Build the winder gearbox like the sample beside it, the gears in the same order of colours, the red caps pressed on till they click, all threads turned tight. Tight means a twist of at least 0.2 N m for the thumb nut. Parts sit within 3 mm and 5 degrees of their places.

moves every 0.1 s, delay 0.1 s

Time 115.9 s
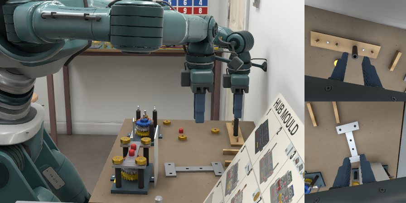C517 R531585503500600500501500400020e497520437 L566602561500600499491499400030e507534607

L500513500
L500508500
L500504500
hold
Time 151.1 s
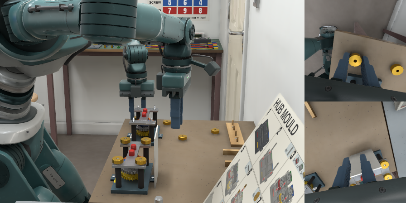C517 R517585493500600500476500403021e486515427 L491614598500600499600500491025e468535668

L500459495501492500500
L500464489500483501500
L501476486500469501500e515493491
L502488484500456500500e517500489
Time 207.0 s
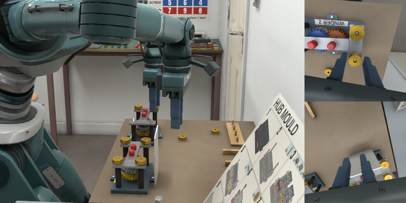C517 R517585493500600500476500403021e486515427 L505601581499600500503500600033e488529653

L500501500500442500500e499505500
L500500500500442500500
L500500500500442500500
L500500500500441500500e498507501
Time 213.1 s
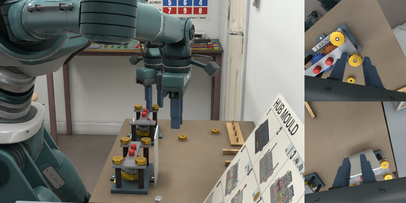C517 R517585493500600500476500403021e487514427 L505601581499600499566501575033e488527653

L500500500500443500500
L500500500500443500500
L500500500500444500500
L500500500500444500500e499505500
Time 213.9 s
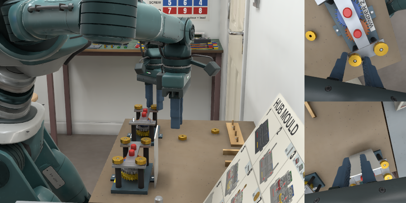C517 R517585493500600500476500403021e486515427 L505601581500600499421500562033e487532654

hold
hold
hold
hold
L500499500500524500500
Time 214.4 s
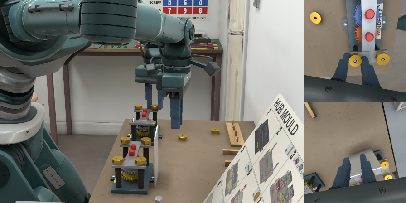C517 R517585493500600500476500403021e486515427 L505601581500600499407500537025e487532654

L500500500500548500500
L500499500500556500500
L500499500500557500500e502492499
L500499500500557500500
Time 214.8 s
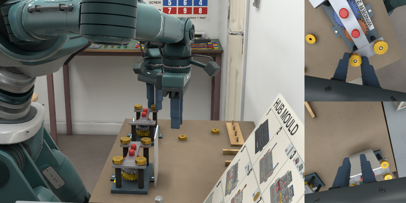C517 R517585493500600500476500403021e486515427 L505601581500600499452500587025e487530653

L500499500500557500500
L500499500500557500500e502492499
L500499500500557500500
L500499500500557500500
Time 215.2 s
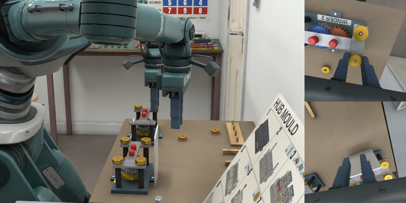C517 R517585493500600500476500403021e486515427 L505601581499600499536501593025e488527653

L500499500500557499500e502492498
L500499500500557499500
L500499500500557500500
L500499500501557500500
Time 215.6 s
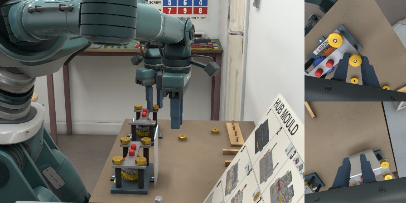C517 R517585493500600500476500403021e486515427 L505601581499600499595501533025e489524652

L500499500500558500500e502491499
L500499500500557500500
L500499500500557499500
L500499500500557499500
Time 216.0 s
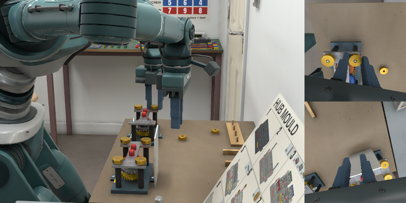C517 R517585493500600500476500403021e486515427 L505601581499600499586500448025e490522651

L500499500500554500500
L500499500500541500500e501493499
L501499500500527500500
L501499500500521500500
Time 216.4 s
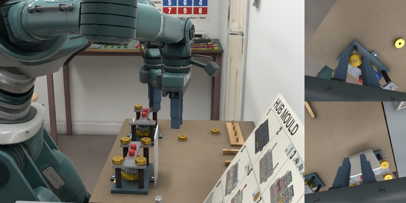C517 R517585493500600500476500403021e486515427 L505601581499600499536500407025e490520651

L501499500500520500500
L501499500500520499500
L500499500500519499500
L499499500500519500500
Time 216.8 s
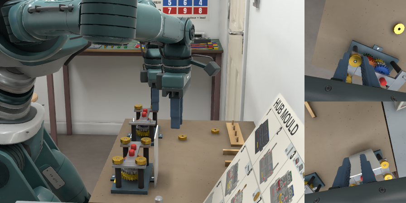C517 R517585493500600500476500403021e486515427 L505601581500600499501499400024e490519651

L500500500500519500500
L500500500500519500500
L500500500500520500500
L500500500500520500500
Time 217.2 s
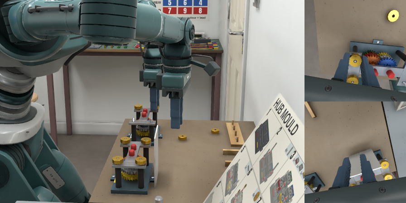C517 R517585493500600500476500403021e486515427 L505601581500600499476499403023e490519651

L500500500500519500500e501496498
L500500500500520500500
L500500500500519500500
L500500500500515500500
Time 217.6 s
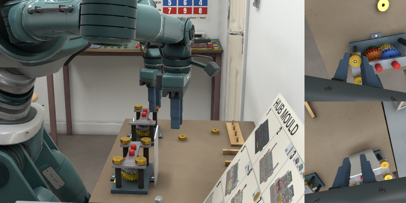C517 R517585493500600500476500403021e486515427 L505601581500600499449499414023e490518650

L500500500500498500500
hold
hold
hold
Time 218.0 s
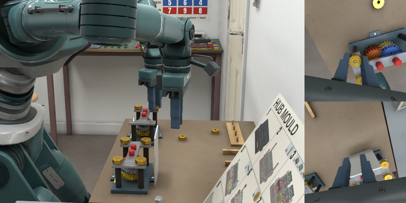C517 R517585493500600500476500403021e486515427 L505601581500600499444499417023e490518650

hold
L500500500500501500500
L500500500500503500500
hold
hold
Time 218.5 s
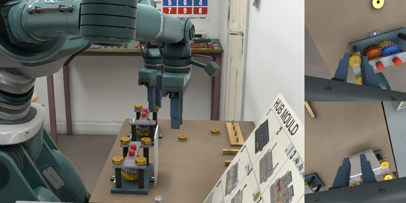C517 R517585493500600500476500403021e486515427 L505601581500600499442499418023e490518650

L500500500500501500510
hold
hold
hold
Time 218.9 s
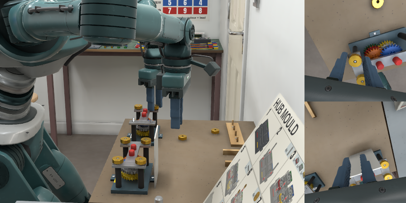C517 R517585493500600500476500403021e486515427 L505601581500600499442499419033e490518650

L500499500
L500493500
L501487499500499500500
L507483493500492500500
L513485487500483500505
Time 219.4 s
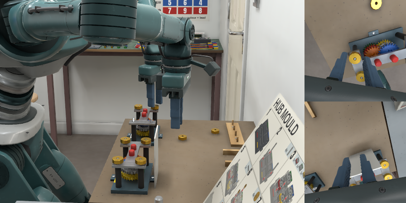C517 R517585493500600500476500403021e486515427 L506596580500600499446499416033e490515650

L517496482500469500500
L519508480500456500500e516505478
L521516477500450500500e518509473
L523520475500450500500e517514472
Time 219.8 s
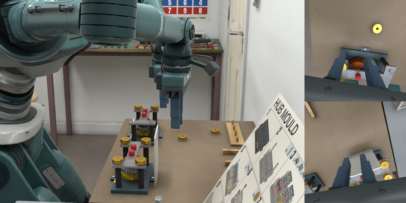C517 R517585493500600500476500403021e486515427 L513597573500600500494500400038e495516643

L524521474500451500500e516517470
L523519476500454500500e514515472
L517515482499465500500
L511510488499477499500
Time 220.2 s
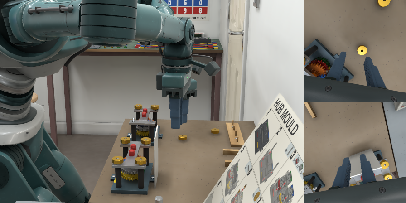C517 R517585493500600500476500403021e486515427 L524607561499600500565501424038e503524628

L506504495500490499500
L501501499500497500500
hold
L500500500
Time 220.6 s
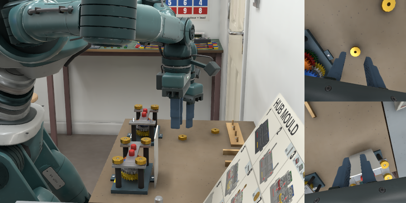C517 R517585493500600500476500403021e486515427 L525608560499600500572500430038e504525627

hold
L500503500
L500506500
L500512500500501500500
L500516500
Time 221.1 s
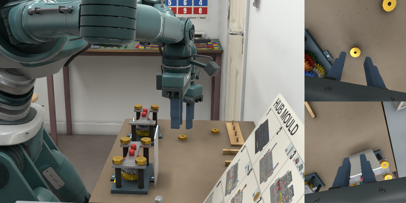C517 R517585493500600500476500403021e486515427 L525610560499600500572500430038e504527626

L500518500
L500516500
L500512500
L500507500500500499462
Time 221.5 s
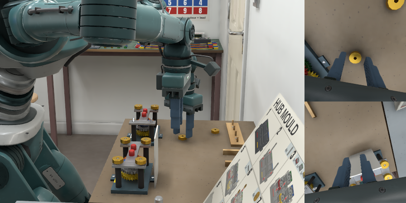C517 R517585493500600500476500403021e486515427 L525616560499600500571500430038e504530625

L500504500
hold
hold
hold
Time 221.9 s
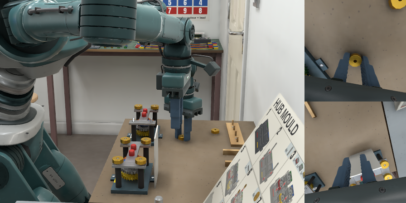C517 R517585493500600500476500403021e486515427 L525619559500600500571500430023e504531625

hold
hold
L500493500
L499485500
L494474498
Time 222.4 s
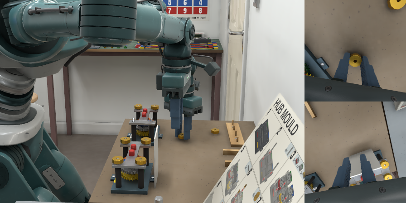C517 R517585493500600500476500403021e486515427 L525616559500600499571500430023e504531625

L489467496500496500500
L486471494500478500500
L484479494500460501500
L480482493500452501500e500488500
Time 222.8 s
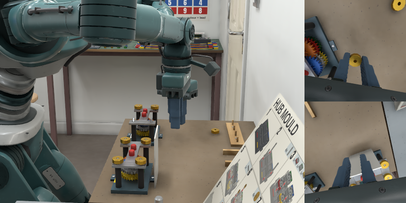C517 R517585493500600500476500403021e486515427 L520604558500600500585500448023e503524627

L475482491500450500500
L472481490500450500500
L473482490500451500500
L477489491500455500500
